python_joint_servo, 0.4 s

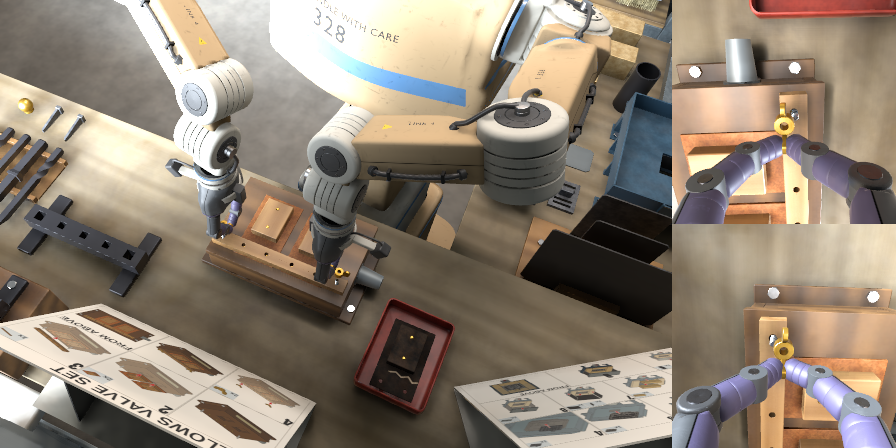R joints 112 -4 -119 82 -62 24 -11, 409 -65 126, 0 0 -100, -99 -14 0, 0, tips 0 -8 146, 0 6 146. L joints 110 9 -113 98 -69 15 6, 382 121 126, 0 0 -100, 99 14 0, 0, tips 0 8 145, 0 -6 146. Torso joints 498. Base. Camera 735 312 984, -43 -23 -87, -53 85 4
right.servo_j([1.951, -0.072, -2.082, 1.424, -1.086, 0.423, -0.197])
right.gripper.move(0.000)
right.move_thumb(0.000, -0.008, 0.146)
right.move_index(0.000, 0.006, 0.146)
left.servo_j([1.917, 0.161, -1.965, 1.704, -1.197, 0.270, 0.100])
left.gripper.move(0.000)
left.move_thumb(0.000, 0.008, 0.145)
left.move_index(0.000, -0.006, 0.146)
torso.move(0.498)
base.move(0.000, 0.000, 0.000)

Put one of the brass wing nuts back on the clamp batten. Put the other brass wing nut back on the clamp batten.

right.servo_j([1.944, -0.088, -2.098, 1.376, -1.083, 0.441, -0.225])
right.move_thumb(0.000, 0.008, 0.138)
right.move_index(0.000, -0.017, 0.133)
left.servo_j([1.911, 0.157, -1.978, 1.664, -1.194, 0.277, 0.064])
left.move_thumb(0.000, -0.005, 0.139)
left.move_index(0.000, 0.016, 0.134)
